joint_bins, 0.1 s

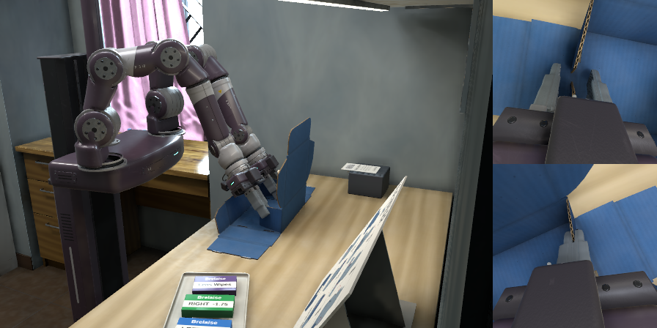R joints -25 16 54 91 -111 32 151, 498 -108 52, 63 -25 -74, -35 -94 2, 2. L joints -13 -2 83 73 -161 12 167, 490 108 27, 60 -7 -80, -10 -99 0, 40. Torso joints 682. Base. Camera 797 -1186 535, -29 91 -30, 95 30 -2

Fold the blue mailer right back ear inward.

128 130 125 130 127 128 130 0 128 132 128 121 134 125 121 108 128 128 128 128
